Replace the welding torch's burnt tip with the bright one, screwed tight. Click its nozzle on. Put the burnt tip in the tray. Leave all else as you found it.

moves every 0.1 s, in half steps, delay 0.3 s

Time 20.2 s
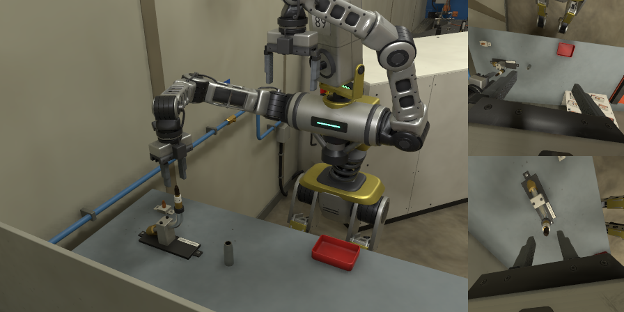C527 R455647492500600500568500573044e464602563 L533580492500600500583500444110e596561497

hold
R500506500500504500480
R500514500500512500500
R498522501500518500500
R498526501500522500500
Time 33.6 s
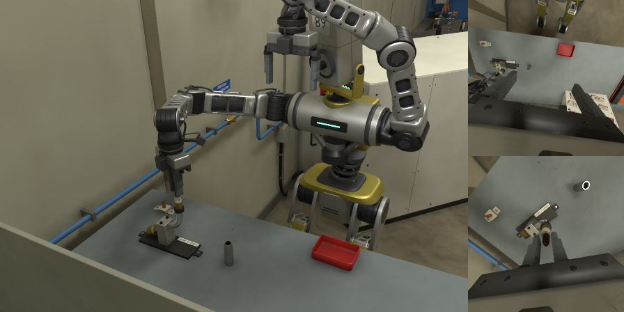C527 R455655492500600500543500410022e461613563 L533580492500600500583500444110e596561497

R501498502500608500500
R500500500500606500500
R500500500500606500500
R500500500499608498500
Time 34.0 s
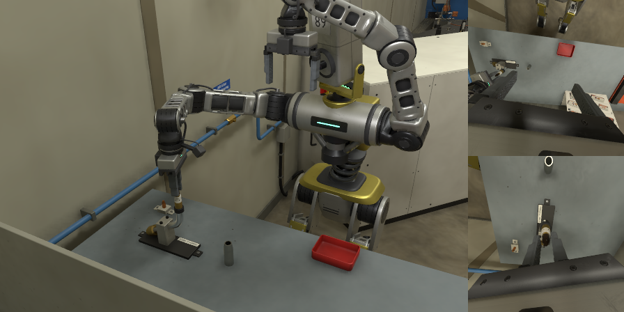C527 R455655492500600500465500406022e461611563 L533580492500600500583500444110e597560497

R500500500499608498500e501492502
R500500500500608500500
R500500500500608500500
R500500500500608500500
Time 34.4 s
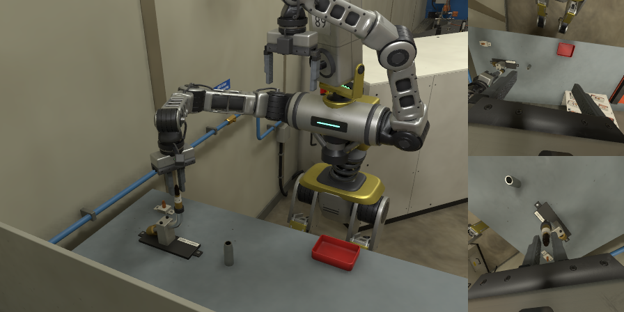C527 R455655492500600500408500460022e461610563 L533580492500600500583500444110e597560497

R500500500500608500500
R500500500500606500500
R500500500500606500500e503488500
R500500500500608500500
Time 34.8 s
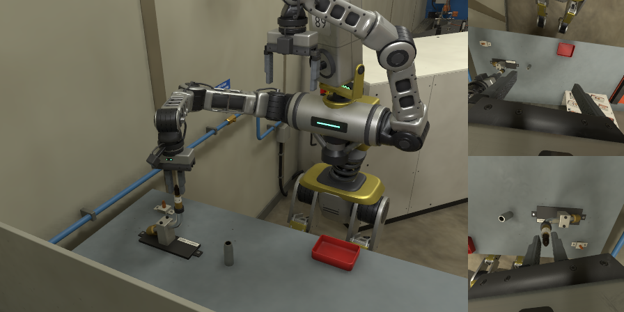C527 R455655492500600500408500539022e462610563 L533580492500600500583500444110e596561497

R502498499500608500500
R500500500502608499500
R500500500500608500500
R500500500500606500500
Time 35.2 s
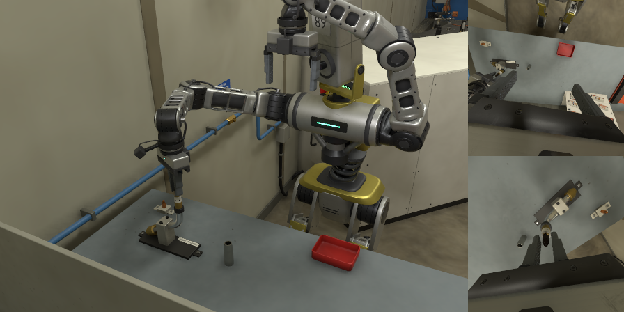C527 R455655492500600500464500593022e462608563 L533580492500600500583500444110e596561497

R500500500500606500500e503490503
R500500500499608498500
R500500500500584500500
R500500500500540500500
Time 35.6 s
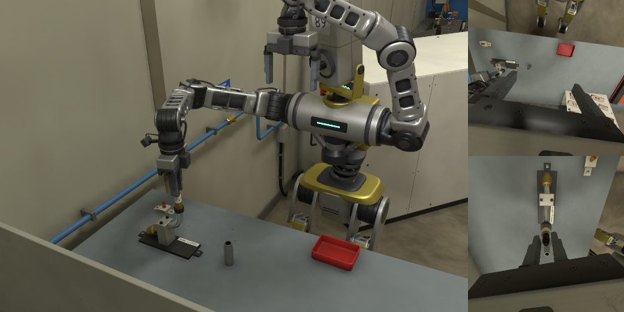C527 R455655492500600500542500591022e463606563 L533580492500600500583500444110e596561497

R500500500500510500500
hold
hold
hold
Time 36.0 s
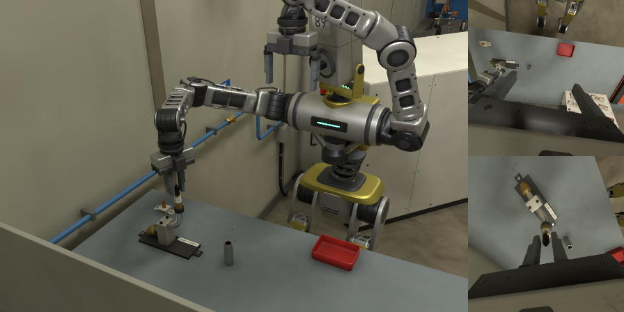C527 R455655492500600500580500560022e463606563 L533580492500600500583500444110e596560497

R500500500500500500478
hold
hold
hold
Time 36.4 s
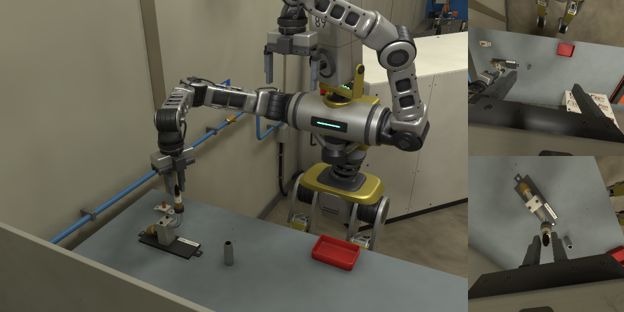C527 R455655492500600500580500560011e463606564 L533580492500600500583500444110e596560497

R500500500500492500500
R500500500500456500500
R500500500500416500500
R500500500500396500500
R500498500500392500500e500502500
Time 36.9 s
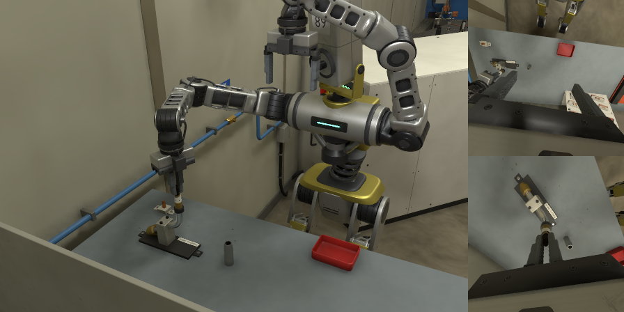C527 R455655492500600500576500565011e463606564 L533580492500600500583500444110e596560497

R500498500500392500500
R500498500500392500500
R500498500500394500500
R500498500500394500500
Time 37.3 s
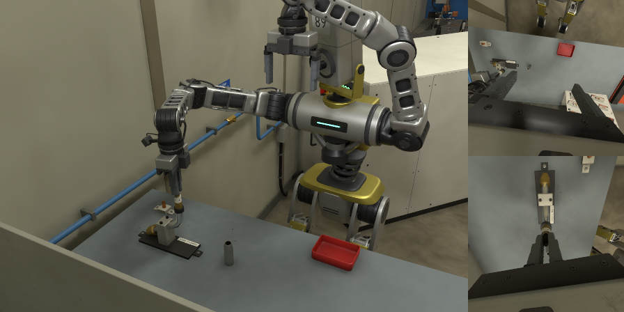C527 R455655492500600500509500600011e462607563 L533580492500600500583500444110e596561497

R500498500500392500500
R500498500498392501500
R500498500498392501500e500498503
R500498500500392500500
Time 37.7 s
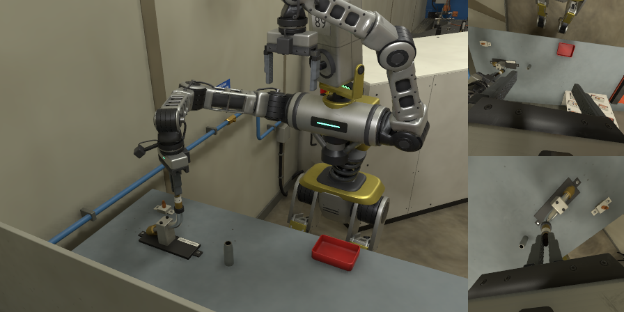C527 R455655492500600500435500576011e462609563 L533580492500600500583500444110e596561497

R500498500500392500500
R500498500500392500500
R500498500500392500500
R500496500500394500500
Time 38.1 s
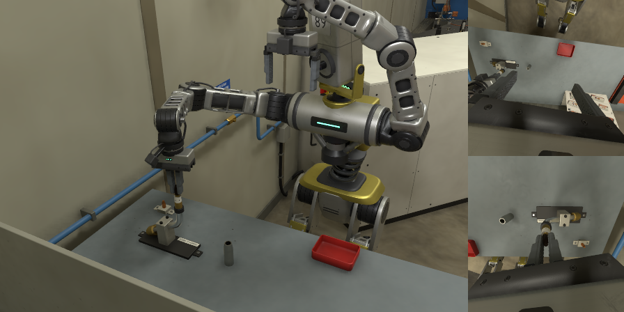C527 R455655492500600500400500505011e462610563 L533580492500600500583500444110e596560497

R500496500500394500500
R500496500498392501500
R500496500498392501500e500498503
R500496500500392500500
